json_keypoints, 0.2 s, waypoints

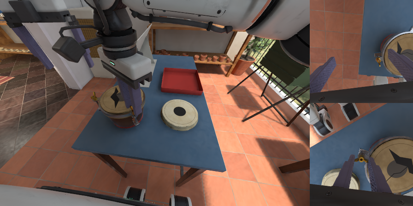R 355 109 161, 0 0 -100, 59 81 0, 33. L 453 354 240, 0 0 -100, 23 -97 0, 128. Base. Head 8 46. Camera 150 11 405, 69 10 -72, 14 -99 0
{"right": {"points": [355.2, 108.6, 280.6, 339.5, 87.7, 160.6, 370.7, 130.3, 160.7]}, "left": {"points": [453.3, 354.0, 360.4, 470.6, 282.1, 240.3, 436.2, 426.1, 240.5]}, "base": [0.0, 0.0, 0.000], "head": [0.140, 0.803]}

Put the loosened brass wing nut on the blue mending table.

{"right": {"points": [355.1, 109.2, 288.7, 342.2, 92.1, 168.6, 367.9, 127.0, 168.7]}, "left": {"points": [453.0, 355.6, 360.0, 470.5, 282.5, 240.6, 435.5, 426.3, 239.3]}, "base": [-0.2, 0.0, 0.000], "head": [0.149, 0.795]}
